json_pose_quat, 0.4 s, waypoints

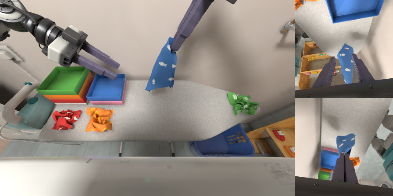R 439 -83 1197, 1 36 -93, -100 -8 -4, 2. L 439 124 1101, 0 -76 -65, 100 -1 2, 49. Base. Head 0 55. Camera 142 0 1344, 57 0 -82, 0 -100 0
{"right": {"position": [0.439, -0.083, 1.197], "rotation": [0.136, -0.724, 0.665, 0.121], "gripper": 0.002}, "left": {"position": [0.439, 0.124, 1.101], "rotation": [0.299, 0.649, 0.636, -0.290], "gripper": 0.049}, "base": [0.000, 0.000, 0.000], "head": [0.001, 0.959]}

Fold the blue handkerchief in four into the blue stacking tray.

{"right": {"position": [0.438, -0.084, 1.200], "rotation": [0.135, -0.695, 0.694, 0.133], "gripper": 0.000}, "left": {"position": [0.440, 0.124, 1.102], "rotation": [0.299, 0.648, 0.637, -0.292]}, "head": [-0.001, 0.958]}
